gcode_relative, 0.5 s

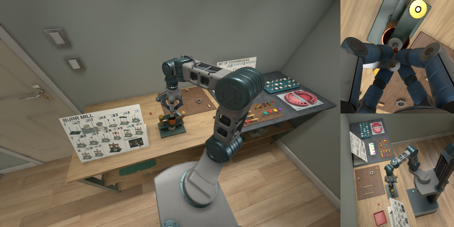R 472 10 1048, 0 0 -100, 96 -26 0, 14, tips 0 -20 156, 12 0 156, 0 12 156, -22 0 156. Base. Head -15 50. Camera 14 143 1561, 62 -17 -76, -26 -97 0

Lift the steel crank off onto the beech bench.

G91 G1 X-11.2 Y-40.5 Z-1.9 A0.1 B-0.6 C0.1 S0.0
M100 (thumb) 0.0 6.8 -5.9
M100 (index) -9.1 0.0 -11.1
M100 (middle) 0.0 -9.1 -12.0
M100 (ring) 10.1 0.0 -11.0
